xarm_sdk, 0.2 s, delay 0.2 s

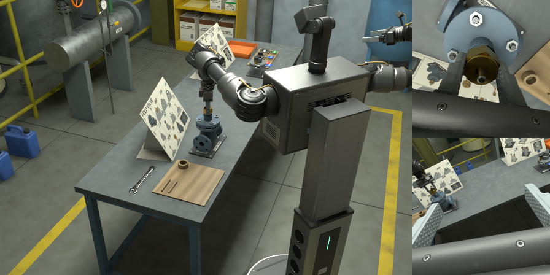R 334 -521 1393, 82 49 -29, 50 -87 -4, 110. L 636 162 1020, 0 0 -100, -90 43 0, 40. Base. Camera -1101 979 2118, 76 -35 -55, -42 -91 0
right.set_servo_cartesian([334.2, -521.2, 1393.1, -171.4, -73.0, 21.7])
right.set_gripper_position(850)
left.set_servo_cartesian([635.7, 161.7, 1020.0, 180.0, 0.1, -115.2])
left.set_gripper_position(307)
base.move(0.0, 0.0, 0.0)

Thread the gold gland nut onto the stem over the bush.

right.set_servo_cartesian([333.5, -520.9, 1393.4, -171.5, -73.0, 21.9])
left.set_servo_cartesian([635.5, 162.4, 1020.9, 180.0, 0.1, -115.2])
left.set_gripper_position(415)
base.move(0.0, 0.1, 0.0)
